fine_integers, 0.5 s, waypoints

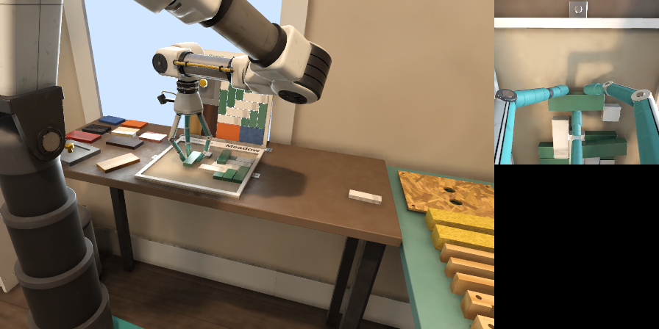R 438 -77 27, 0 0 -100, 91 -42 0, 32, tips 0 -21 199, 18 9 199, -23 13 200. Base. Camera -345 -524 477, 84 28 -47, 34 -94 5
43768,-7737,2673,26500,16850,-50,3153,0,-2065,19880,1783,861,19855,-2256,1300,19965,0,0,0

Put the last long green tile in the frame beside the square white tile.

44029,-7678,1770,26490,16858,-24,3399,0,-2246,19897,1836,910,19907,-2311,1351,20016,2,3,0
